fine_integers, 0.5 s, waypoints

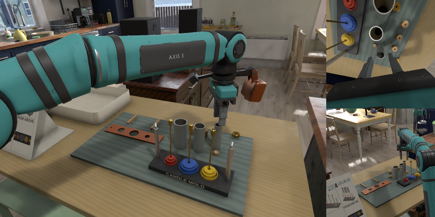R 702 -458 144, 0 -1 -100, 91 40 0, 43. Camera 120 -495 489, 82 32 -48, 34 -94 -5
70231,-45822,14370,17146,26319,-96,4305

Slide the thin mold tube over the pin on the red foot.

70314,-45812,10651,17128,26292,24,4305
